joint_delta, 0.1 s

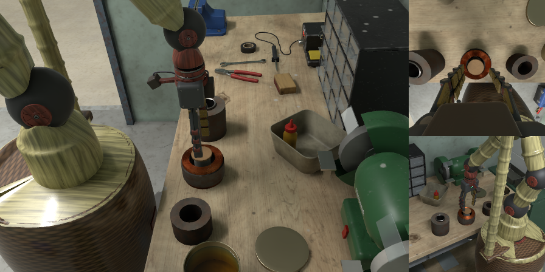R joints -16 -19 36 128 0 34 14, 328 86 124, 1 0 -100, 4 -100 0, 66. Torso joints 254. Camera 446 -580 693, -12 76 -64, 99 9 -8

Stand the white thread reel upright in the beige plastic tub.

R496511512496500481505500
